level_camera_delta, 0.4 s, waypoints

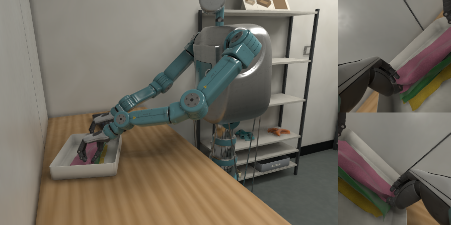R -360 477 1200, -27 96 -3, -96 -28 -10, 17, tips 15 30 125, 21 63 126, 4 63 125. L -335 477 969, -27 96 -3, 96 28 10, 17, tips 15 -31 125, 21 -63 126, 4 -62 126. Base. Camera 532, -1 29 96, 100 2 0

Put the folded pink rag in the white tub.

R502497500501500496510t500494500i500507500m500506500 L502498500500500496511t500507500i500493500m500493500 B500500500
